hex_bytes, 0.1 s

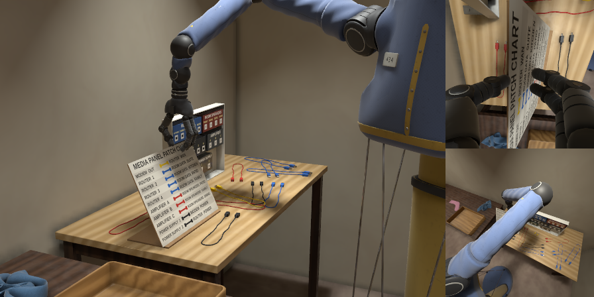R -169 467 2014, -6 100 2, 90 6 -43, 36, tips 0 -28 172, 15 30 178, -15 30 178. Base. Camera 1573, 0 23 97, 100 0 0

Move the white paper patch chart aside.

8057FD806800800800B738007F0814800800800800800800800800800
